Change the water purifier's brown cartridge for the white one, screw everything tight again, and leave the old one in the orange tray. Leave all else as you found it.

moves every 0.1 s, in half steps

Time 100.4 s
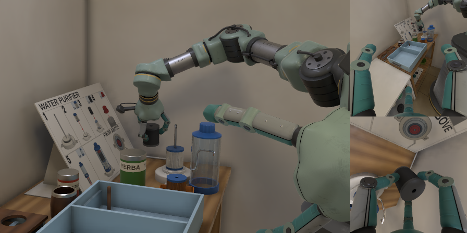C513 R483590593501585553534450579049t500469645i528513645m469517646e548514558 L527536358463528589583467545142t500582647i571459647m429459647e603564304

R540366457494484499500
R555380442494484499500
R567394427494484499500e581432504
R578412415494484499500i470492486m532484484
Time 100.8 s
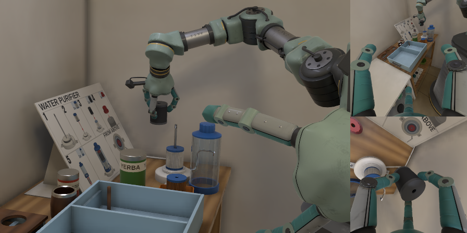C513 R490570585496586550527452584049t500470645i528514645m468517646e561501559 L527536358463528589583467545142t500582647i571459647m429459647e603564304

R583430411494484499500
R571462423494486499500
R555496442494490499500
R532526466
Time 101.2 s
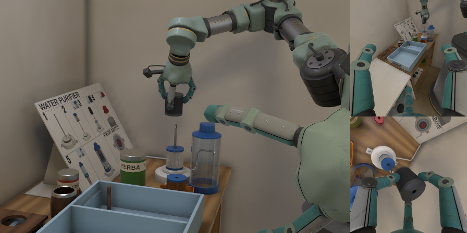C513 R501562572492587548519454587049t500470645i527515645m467517646e573494559 L527536358463528589583467545142t500582647i571459647m429459647e603564304

R516544484t500517493i470491486m534484484
R506544495
R503538497
R503522497
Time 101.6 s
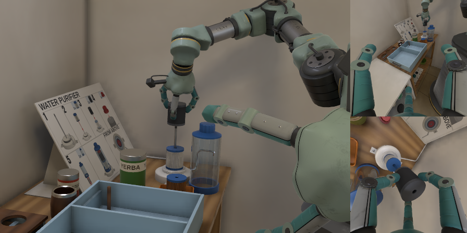C513 R503570570492588547519455588049t500470645i527516645m467517646e573497560 L527536359463528589583467545142t500582647i571459647m429459647e603564304

hold
hold
hold
R503496500
Rt500516494i470491486m534485484e500508503
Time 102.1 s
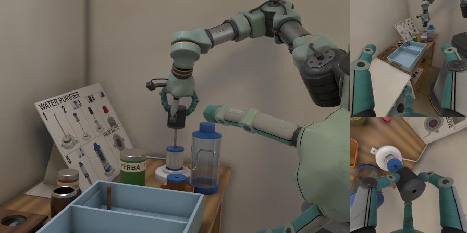C513 R503571570492588547519455588049t500470645i527516645m467517646e573497560 L527536358463528589583467545142t500582647i571459647m429459647e603564304

hold
hold
hold
hold
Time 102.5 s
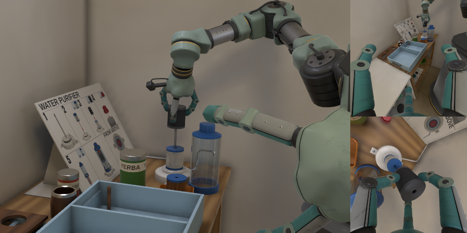C513 R503571570492588547519455588050t500470645i527516645m467517646e573498560 L527536358463528589583467545142t500582647i571459647m429459647e603564304

R504524499
R503552500
R503578500t499515494i470492486
R503584500
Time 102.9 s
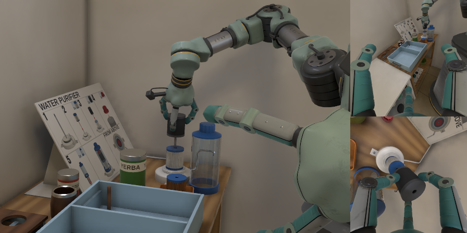C513 R503580570492588547519455588050t500470645i527516645m467517646e571501561 L527536358463528589583467545142t500582647i571459647m429459647e603564304

R503572500
R504556499t500511496i478491491m527488489e481530505
R504532499t500504499i492498498m510496498
Rt500499500i500501500m499500500
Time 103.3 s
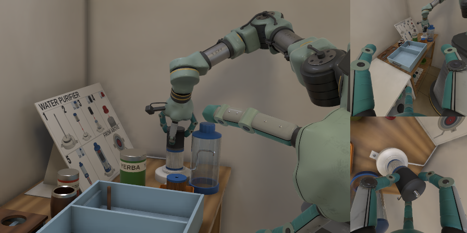C513 R503589570492588547519455588051t500470645i528516646m467518646e568506562 L527536358463528589583467545142t500582647i571459647m429459647e603564304

Rt500498500i501501500m498500500
Rt500496500i502501500m497500500
Rt500495500i502501500m497501500
Rt500485501i511507500m491506500
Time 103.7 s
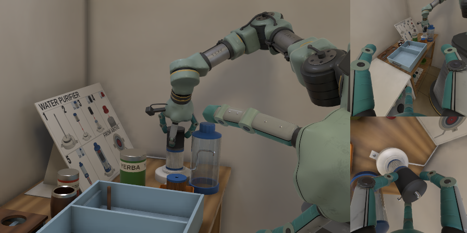C513 R503590570492588547519455588059t500465645i531518646m464519646e568506562 L527536359463528589583467545142t500582647i571459647m429459647e603564304

Rm494505500
Rt500490501
Rt500497501i503502500m500501500
R503492500t500499501
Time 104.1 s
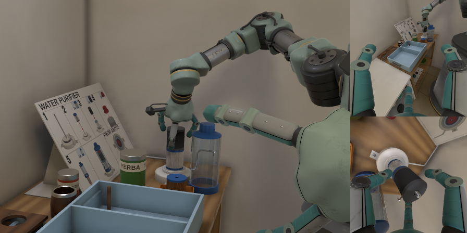C513 R503589570492588547519455588079t500453646i541524646m459523646e568506562 L527536358463528589583467545142t500582647i571459647m429459647e603564304

R503470500i501500501
R503440500500502503500t500504500i497498500m504498500
R503402500498508504500t500512500i490494500m511494500
R503374500495520509500t500512500i490494500e529458492
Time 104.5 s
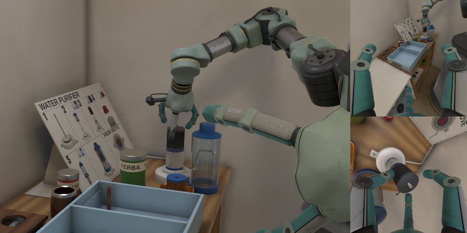C513 R503580570492588546521456587066t500460647i536521646m465520647e570503561 L527536359463528589583467545142t500582647i571459647m429459647e603564304

R502358499490540519500t500512500i490494500m510494500e529462492
R499354498482562528500t500503499i496497499m504498499e522470492
R486356496478576533500t500512497i486492496m515492496e501474492
R465364492477584535500t500501500i498499500m502499500e473476489
